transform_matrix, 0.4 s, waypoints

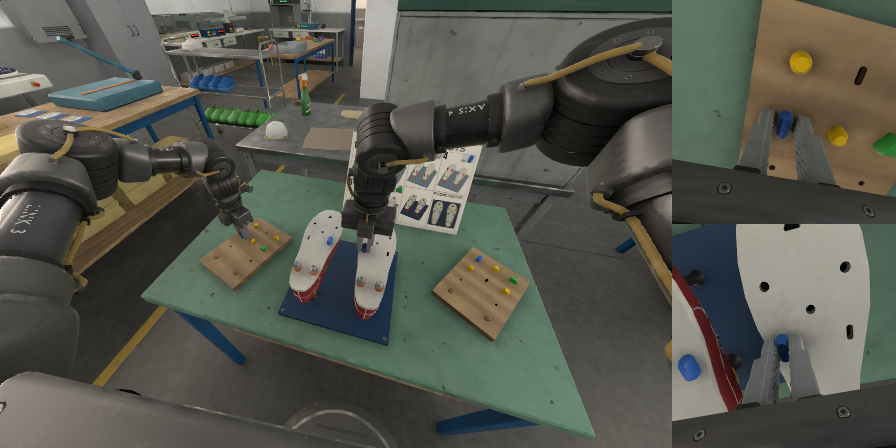R 492 1 163, 0 0 -100, -11 -99 0, 11. L 590 408 31, 0 0 -100, -44 -90 0, 21. Base. Camera 131 13 593, 70 12 -71, 16 -99 0
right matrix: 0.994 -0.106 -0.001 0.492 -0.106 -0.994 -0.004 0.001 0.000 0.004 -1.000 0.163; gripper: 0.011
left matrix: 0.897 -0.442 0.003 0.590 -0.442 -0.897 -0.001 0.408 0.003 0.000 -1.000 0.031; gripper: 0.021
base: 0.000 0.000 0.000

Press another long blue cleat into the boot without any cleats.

right matrix: 0.994 -0.106 -0.001 0.492 -0.106 -0.994 -0.001 0.001 -0.001 0.001 -1.000 0.163; gripper: 0.021
left matrix: 0.897 -0.442 0.003 0.590 -0.442 -0.897 -0.002 0.409 0.003 0.000 -1.000 0.032; gripper: 0.000
base: 0.000 0.000 -0.001
